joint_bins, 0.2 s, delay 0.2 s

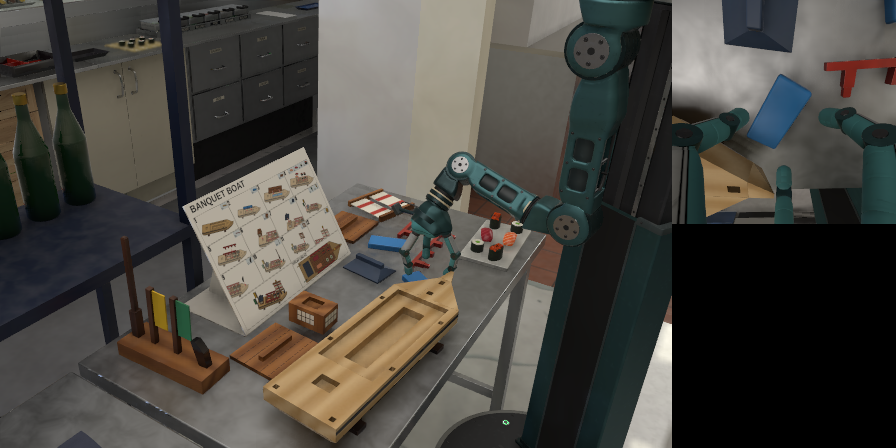R joints 67 -9 115 36 -88 119, 245 -224 65, 0 0 -100, -100 2 0, 82, tips 0 -49 153, 43 25 153, -43 25 153. Torso joints 766. Base. Camera 1032 804 831, -41 -78 -46, -89 46 2

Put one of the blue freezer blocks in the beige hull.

128 128 117 129 137 121 142 128 128 128 128 128 128 128 128 128 128 128 128 128
